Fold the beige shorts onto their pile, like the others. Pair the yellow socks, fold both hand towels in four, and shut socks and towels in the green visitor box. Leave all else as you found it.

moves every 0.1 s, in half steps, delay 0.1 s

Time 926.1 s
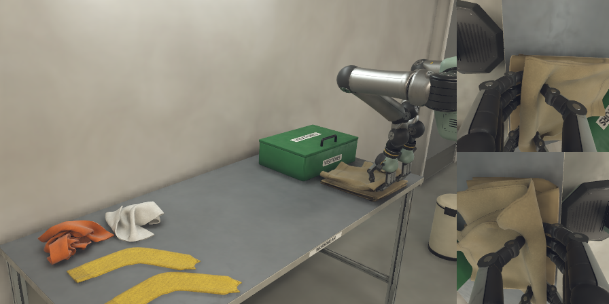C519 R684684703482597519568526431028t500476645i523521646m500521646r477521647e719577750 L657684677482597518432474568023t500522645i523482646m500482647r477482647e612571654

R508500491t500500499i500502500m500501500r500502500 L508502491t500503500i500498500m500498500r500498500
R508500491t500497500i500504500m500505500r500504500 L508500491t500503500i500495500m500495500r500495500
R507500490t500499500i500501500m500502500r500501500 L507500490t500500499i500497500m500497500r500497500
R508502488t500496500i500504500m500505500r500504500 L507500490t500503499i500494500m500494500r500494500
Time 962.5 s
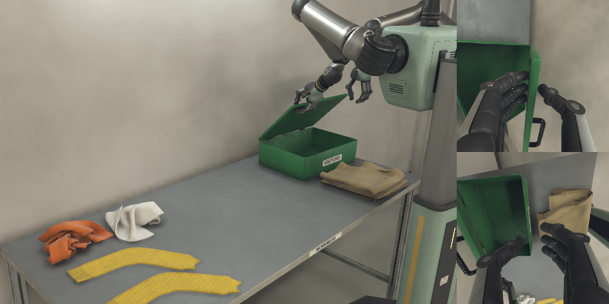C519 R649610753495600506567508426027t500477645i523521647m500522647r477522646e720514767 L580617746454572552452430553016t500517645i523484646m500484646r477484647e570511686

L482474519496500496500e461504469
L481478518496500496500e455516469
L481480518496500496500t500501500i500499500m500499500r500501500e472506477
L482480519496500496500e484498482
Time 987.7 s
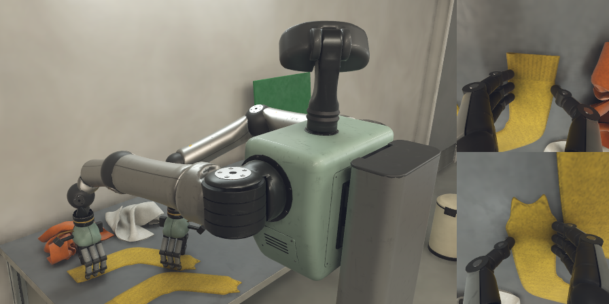C519 R462696557499600498471497404062t500460645i523540647m500540647r477539647e525589578 L395696545502600498436503577061t500540645i523461646m500461646r477461646e440597491

Ri500499500 L505508494
Rm500499500 Lt500502501
L505506494
R503504500
Rt500499501
L505506494t500503501
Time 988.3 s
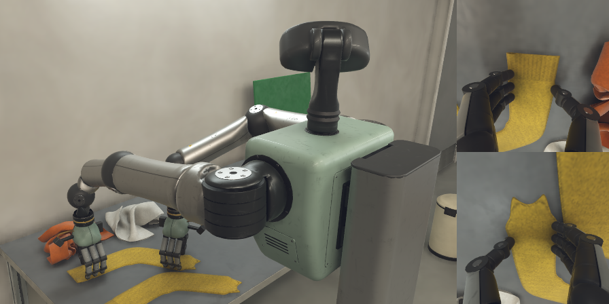C519 R462696557499600498471497404062t500460645i523539647m500539647r477539647e525589578 L395696545502600498436503577061t500540645i523461646m500461646r477461646e440597491

R503506500
L505504494r500500501
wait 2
Rt500501500 Lt500501500
R503504500t500505500i500497500m500497500r500497500 Lt500495499i500503500m500503500r500503499
Rt500511498i500494499m500494499r500494499 Lt500489499i500505500m500505500r500505499
Rt500514498i500492499m500492499r500492499 Lt500486498i500508500m500508500r500508499
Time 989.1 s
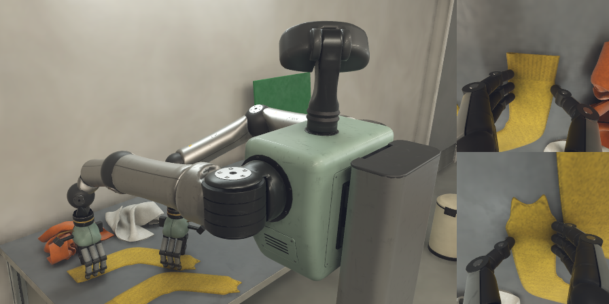C519 R462696557499600498470498404060t500461645i523538647m500538647r477538647e525589578 L395696545502600498436503577059t500539645i523462646m500462646r477462647e440597491

Rt500514498i500492499m500492499r500492499 Lt500486498i500508499m500508499r500507499
Rt500511498i500493499m500493499r500493499 Lt500488498i500508499m500508499r500507499
Rt500510499i500493500m500493500r500493500 Lt500491498i500508499m500508499r500507499
R503504500t500505500 L504504496t500496500r500506500
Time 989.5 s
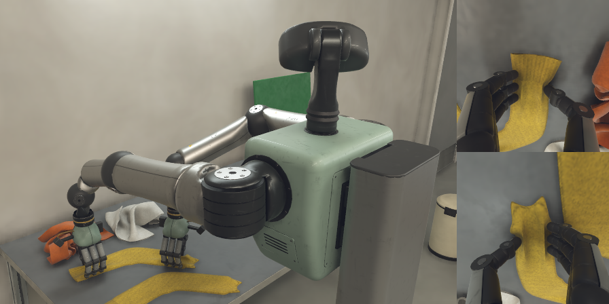C519 R462696557499600497471497404038t500474643i523530646m500530645r477530645e526590578 L396696545502600497436504577037t500525643i523470646m500470646r477470645e440597491

Rt500501501 Lt500499501i500503501
R504504501500502500500i500498500 Lt500502502m500501501r500502501
Rt500498501 L503504497
Rt500496502i500500501m500501501r500500501 Lt500505502i500499501m500499501r500499501
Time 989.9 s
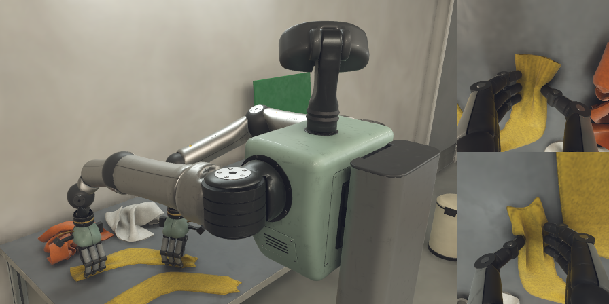C519 R462696557499600496470496405031t500478643i523526646m500526646r477526646e526590578 L396696545503600497436504577031t500522643i523474646m500474646r477474646e440597492

Rt500493502i500502501m500502501r500502501 Lt500507502i500498501m500498501r500498501
Rt500492502i500503501m500503501 Lt500508502m500497501
R503506500t500491502r500503501 Lt500509501r500498500
Rt500491502i500503501 Lt500509501i500498500r500498500
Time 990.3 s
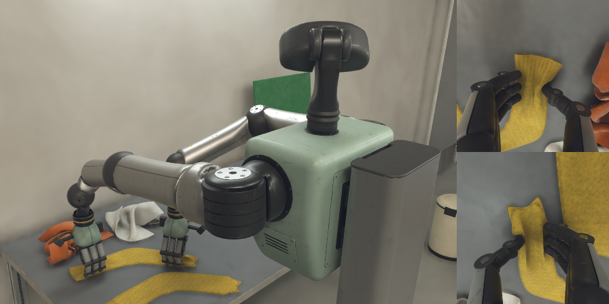C519 R462696557499600497470496405035t500475644i523527646m500527646r477527646e526590578 L396696545502600498436503577035t500526644i523473646m500473646r477473646e440597492

Rt500491502m500503500 L503504497t500509501m500497500r500497500
Rt500491502i500503500r500502500 Li500497500
R503504503t500498501i500499500m500499500r500499500 Lt500501501i500499500m500500501r500499500
Rt500503500i500497500m500496500r500497500 L504506496t500495500i500503500m500504500r500503500
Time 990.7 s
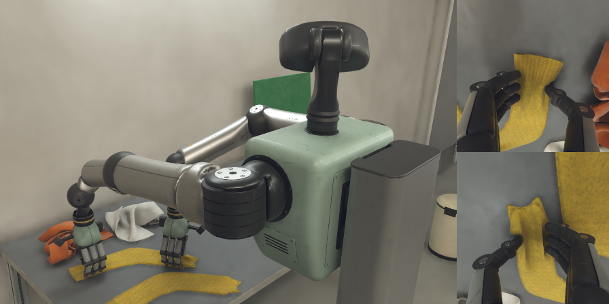C519 R461696557499600497470497405040t500472644i523529647m500529646r477529647e526590578 L395696545502600498436503577041t500530644i523471646m500471646r477471646e440597492

Rt500508498i500494499m500494499r500494499 Lt500490498i500506499m500507499r500506499
Rt500512497i500493498m500493498r500493498 L504504496t500487497i500507499m500508498r500507499
Rt500512497i500493498m500494498r500493498 Lt500488497i500506499m500507499r500507499
Rt500509498m500495499r500494499 Lt500491498i500506499m500505499r500506499
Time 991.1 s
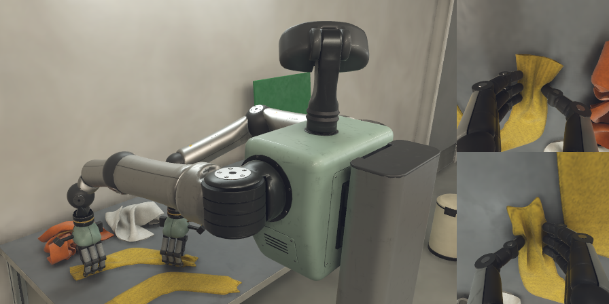C519 R461696558499600497470496405023t500481642i523522645m500522645r477522645e526590578 L395696545503600497436504577024t500520642i523477645m500478645r477477645e441597492

R504502498t500506499i500495500m500496500r500495500 L504502496t500493499i500505500m500505500r500505500
R503504500t500505499i500496500m500496500r500496500 L504504496t500495499i500505500m500505500r500505500
Ri500496500m500496500r500496500 Lt500496499i500504500r500504500
Rt500501500 Lt500498500m500503500
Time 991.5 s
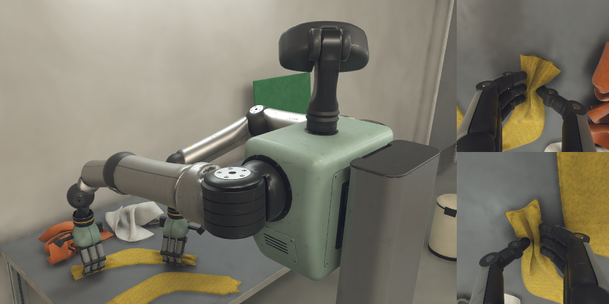C519 R462696557499600496470496405013t500487641i523517645m500518645r477518645e526590578 L396696545503600497436504577012t500513641i523483645m500483645r477482645e441597492

Rt500503500i500497500m500497500r500497500 Lt500497500i500503500m500503500r500504500
Rt500503500m500497500r500497500 Lt500497500i500503500m500503500
R504504501t500504499i500497500m500497500r500497500 L503504497t500496500i500503500m500503500r500504500
Rt500504499m500497500r500497500 Lt500496499i500503500m500504500r500503500
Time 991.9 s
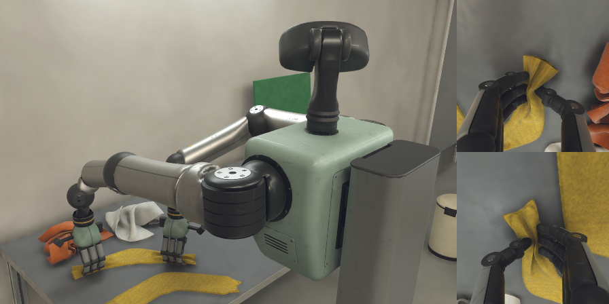C519 R462696557499600496470496405008t500490641i523514644m500515644r477515645e526590578 L395696545503600497436504577007t500511641i523486645m500486645r477485645e441598492

Ri500497500m500497500r500497500 Lt500496499i500503500r500503500
Rt500503500m500497500r500497500 Li500503500m500504500r500503500
Rt500503500i500498500r500497500 Lt500496499r500503500
R503506503i500498500m500497500r500497500 Li500502500
Rt500504499i500498500m500496500r500497500 Lt500496499i500502500m500504500r500503500
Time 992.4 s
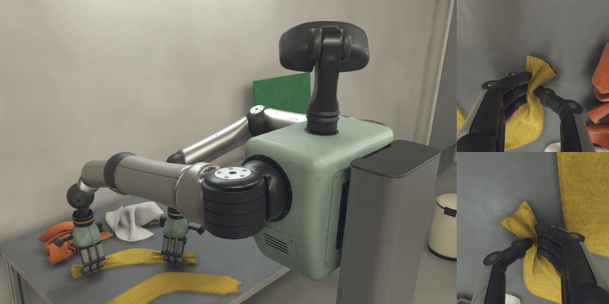C519 R462696558499600496470496405004t500492641i523512644m500514645r477512645e526590579 L395696545503600497436504577004t500509641i523489644m500488645r477489645e441598492

Ri500498500r500497500 L503506500t500496499i500502500
R504504501t500504499i500498500r500497500 Lt500495499i500502500m500505500
Ri500498500m500495499 L503504497i500502500m500505499r500502499
Rt500505498i500498500r500496499 Lm500506499r500502499
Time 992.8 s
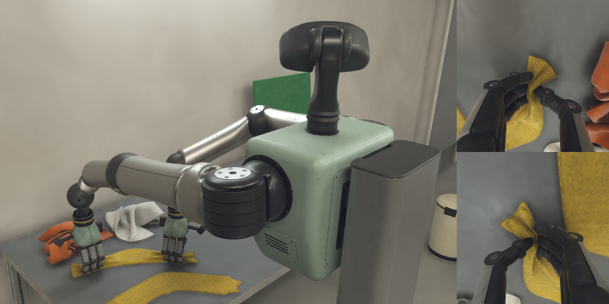C519 R462696558499600496470496405004t500492642i523510644m500513645r477511645e526590579 L395696545503600497436504577003t500508642i523491644m500488645r477490645e441598493

Ri500498500 Lt500494498i500502500r500503500
Rm500494499 Lr500503500
Ri500498500
Rt500505498 Lt500494497i500502499m500507498r500503499
hold
L504506496
Rt500506498r500497499 Li500501500
hold
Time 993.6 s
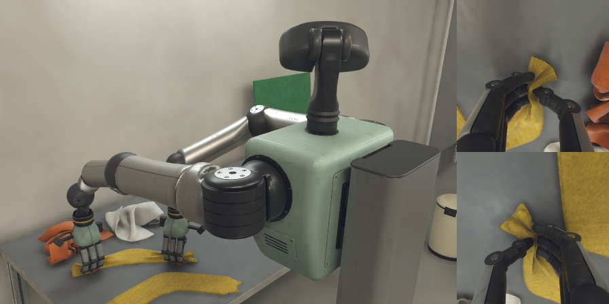C519 R462696558499600496470496405003t500493642i523508645m500513645r477510645e526590579 L395696545503600497436504577003t500508642i523494644m500488645r477492645e441598492

R504504501 L504504496
R506498500501498499500 L505498494
R507490498i500498499 L507488493501498501500m500507499
R508478494m500493498r500496499 L508476491
R511466494503500500500 L511464488501498501500t500493497
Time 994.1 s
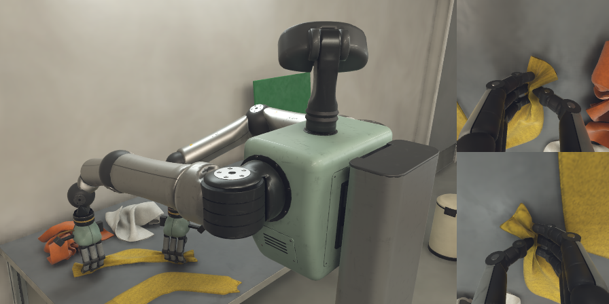C519 R462694558499600497471497404003t500493642i523508645m500513646r477509645e527588579 L396694545502600498436503577002t500508642i523494644m500488646r477492645e437594489

R514458491503498500500 L515458487
R515456492 L517456485501498501500m500508498
R515456492501498499500t500506497m500493498 L515454487i500501500
R515456492i500498500 L517454485501498501500m500508497
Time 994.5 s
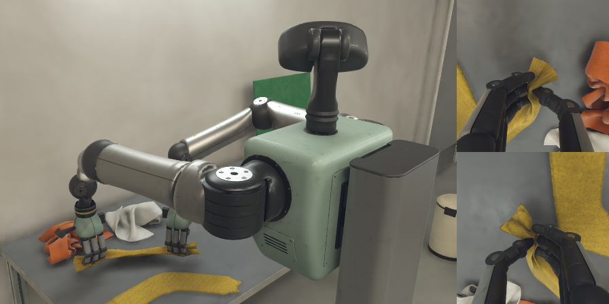C519 R465685556500600499472498404003t500493642i523508644m500513646r477508645e529583581 L399685543501600499435502576002t500507642i523494644m500488647r477492645e431585481

R517458491501498499500 L518456487501498501500r500502499
R520462491501498499500 L519462485
R520468491501498499500 L519468485501498501500
R518474492501498499500e504480501 L521474484501496501500
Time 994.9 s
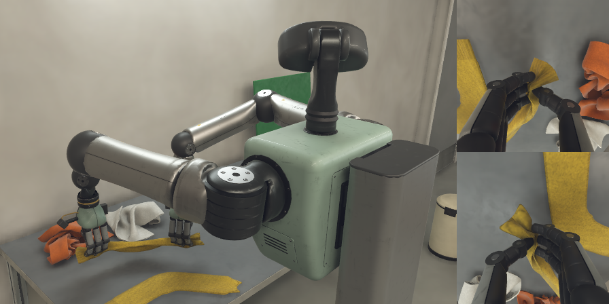C519 R469677554500600500473500404003t500493642i523507645m500513646r477508645e531578583 L402677540500600500434500575002t500507642i523495644m500488647r477493644e427579474

R520478494501496499500e506470500 L522478482500496500500
R524482492500496500500e510466501 L526482481500496500500
R527482492500496500500e513472504 L532482478500496500500
R529482492500496500500 L535482478500494500500
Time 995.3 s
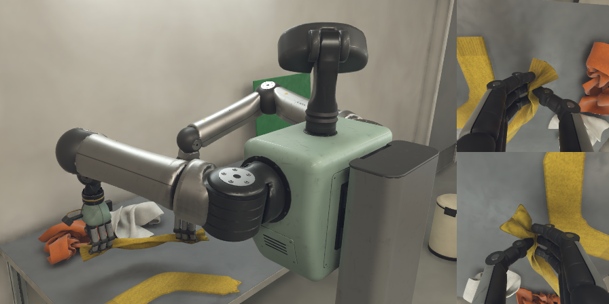C519 R473673553501600500476501403003t500493642i523507645m500513646r477508645e534571583 L407673536499600500432499573002t500507642i523495644m500488647r477493644e424575468

R531484491500494500500 L536484476499494499500
R532486492500494500500 L537484475499494499500
R531488491500496500500 L537488475500496500500
R527492489500496500500 L535492475500496500500e494488480
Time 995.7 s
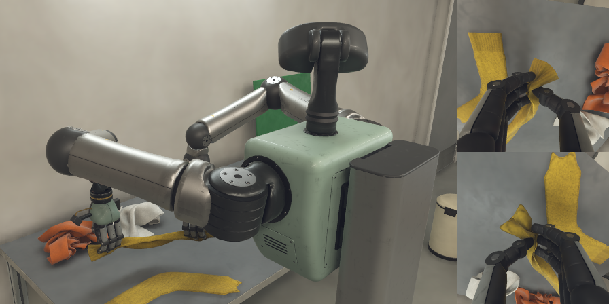C519 R479670552500600501480501402003t500493642i523507645m500513646r477508645e538569586 L415670531500600500429500570002t500507642i523495644m500488647r477493644e421574462

R524494487500496500500 L529494475500496500500e498480487
R522496485 L526496478e500482492
R519502482499498499500 L523500478500498500500r500502500
R518508481 L521506478
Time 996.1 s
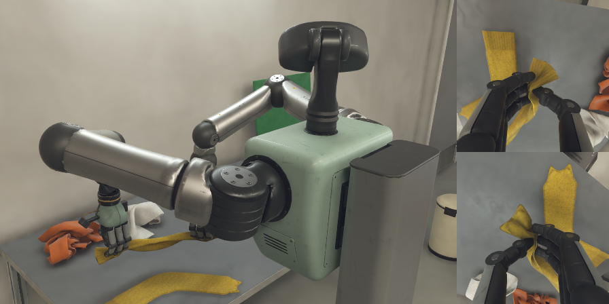C519 R484670549500600500482500402003t500493642i523507645m500513646r477508645e539568587 L421670526499600500427499569002t500507642i523495644m500488647r477493644e420570458

R516512477 L518512475
R516516477 L515518475
R515522475 L518522475t500493497
R516526474 L516524474499498499500m500508497
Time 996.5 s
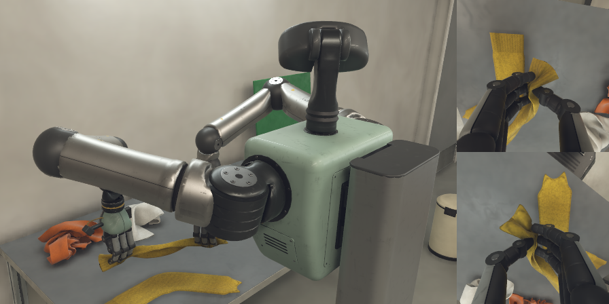C519 R487674544501600500482500402003t500493642i523507645m500513646r477508645e538571587 L424674521499600500427499568002t500507642i523495644m500488647r477493645e419572454

R516528474501498501500 L515526473
R515532473 L515530473i500501500r500502499
R513532474 L513532474
R513532474 L512532476
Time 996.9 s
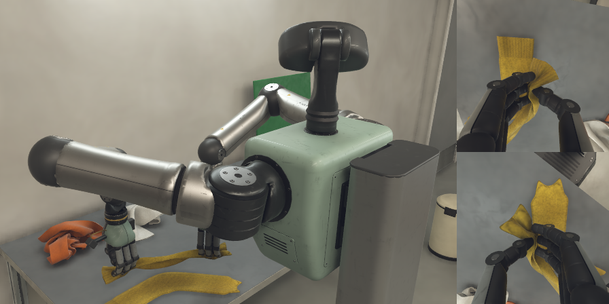C519 R489680538500600501483501401003t500493642i523507645m500513646r477508645e535576585 L427680515500600499426500568002t500507642i523495644m500488647r477493645e418576451

R513532474 L512532476
R512532476 L511532477
R511532480e486518492 L509532478
R509528481e488524492 L506528481501498501500e495524487
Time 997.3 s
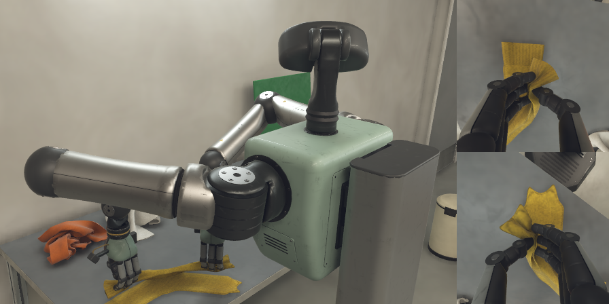C519 R492688533500600501483501401003t500493642i523507645m500513646r477508645e532581584 L429688511500600499427500568002t500507642i523495644m500488647r477494645e417580448

R508526480e491532495 L508526483
R509524484e493532496 L507522484
R507518487 L505516489
R507514490 L507514490
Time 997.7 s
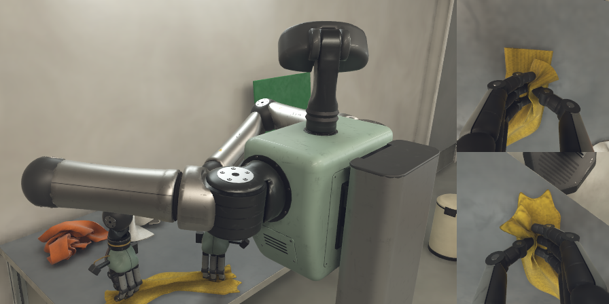C519 R493693530500600501483501401003t500493642i523507645m500513646r477508645e530587582 L430693507500600500426500567002t500507642i523495644m500488647r477494645e416584446

R505508491500498500500 L504508493
R504504496 L503504497
hold
hold
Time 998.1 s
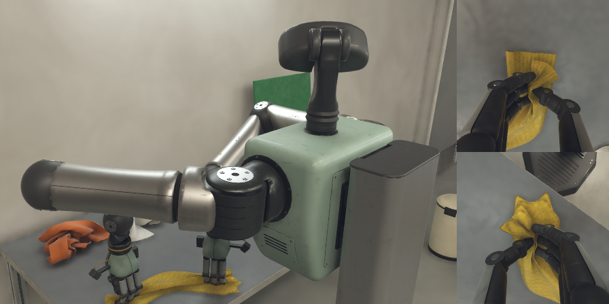C519 R493694529500600501484501401003t500493642i523507645m500513646r477508645e530588582 L430695507500600500426500567002t500507642i523495644m500488647r477494645e416585445

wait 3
L501500501
R504500501 L500500503
hold
hold
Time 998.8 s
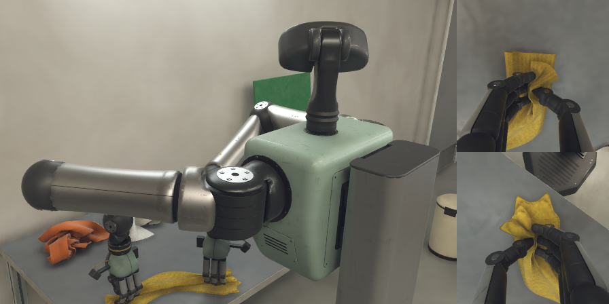C519 R493694529500600500484501401003t500493642i523507645m500513646r477508645e530588582 L430695507500600500426500567002t500507642i523495644m500488647r477494645e416585446

hold
Rt500506498r500498500
Rt500505498i500500499r500499500 Lt500497499i500498500m500506498r500500501
Rt500504498i500501500m500494498 L503498500t500504502i500493502m500501500r500495502
Rt500501500i500502501m500496499r500501500 Lt500507503i500492503m500499500r500494502
Rt500495502i500505502m500499500r500504501 Lt500508502i500493502r500494501
Rt500493502i500505502m500500501r500505501 Lt500507502
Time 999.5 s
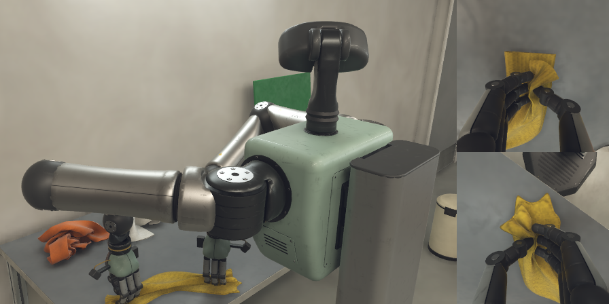C519 R493694529500600500484501401004t500492643i523508645m500513646r477509645e530588582 L430695507500600500426500567006t500511644i523489646m500488647r477489646e416585446

Rt500491502i500506501m500501500r500506501 Lm500499500
Rt500491502i500505501m500503500r500505501 Lt500503500i500497500m500497500r500497500
Rt500495501m500502500
Rt500498500i500502500r500501500
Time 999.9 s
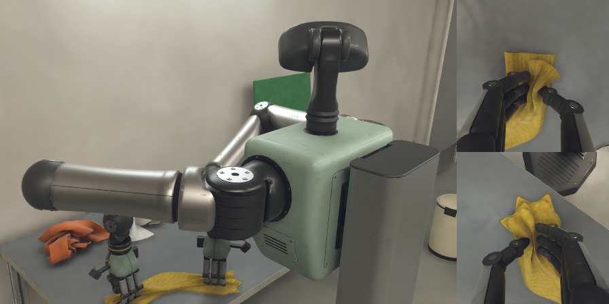C519 R493694529500600501484501401013t500484645i523514647m500515647r477515646e530588582 L430695507500600500426500567013t500516645i523486647m500486647r477486647e416585446

Rt500498500i500503500m500502500r500502500 Lt500502500i500498500m500498500r500498500
Rt500498500i500503500m500503500r500503500 Lt500503500i500497500m500497500r500497500
L504498498
hold
